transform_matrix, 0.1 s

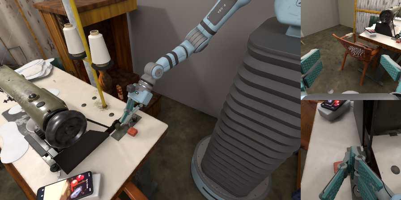R 505 -411 70, 75 -2 -66, -2 -100 1, 0. L 526 240 233, 66 -69 -29, -72 -70 2, 120. Camera 747 -37 563, -54 -51 -67, -67 74 -3
right matrix: 0.660 -0.021 0.751 0.505 -0.008 -1.000 -0.021 -0.411 0.752 0.008 -0.660 0.070; gripper: 0.000
left matrix: 0.218 -0.718 0.661 0.526 -0.195 -0.696 -0.691 0.240 0.956 0.022 -0.292 0.233; gripper: 0.120

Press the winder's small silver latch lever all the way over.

right matrix: 0.655 -0.032 0.755 0.501 -0.020 -0.999 -0.025 -0.412 0.755 0.001 -0.656 0.062
left matrix: 0.216 -0.719 0.661 0.525 -0.195 -0.695 -0.692 0.240 0.957 0.021 -0.290 0.234
